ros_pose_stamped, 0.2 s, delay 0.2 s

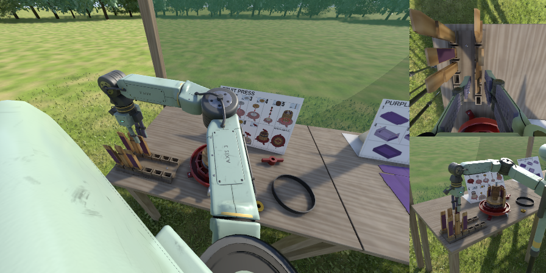R 384 563 919, 0 0 -100, 91 41 0, 28. Base. Camera 220 51 1353, 56 45 -69, 62 -78 0
pose: {position: {x: 0.3838, y: 0.5629, z: 0.9191}, orientation: {x: -0.544, y: -0.839, z: 0.000, w: 0.000}}
gripper: {position: 0.0282}
base: {forward: 0.0000, left: 0.0000, turn_left: 0.000}

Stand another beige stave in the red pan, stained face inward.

pose: {position: {x: 0.3846, y: 0.5634, z: 0.9089}, orientation: {x: -0.544, y: -0.839, z: 0.000, w: 0.001}}
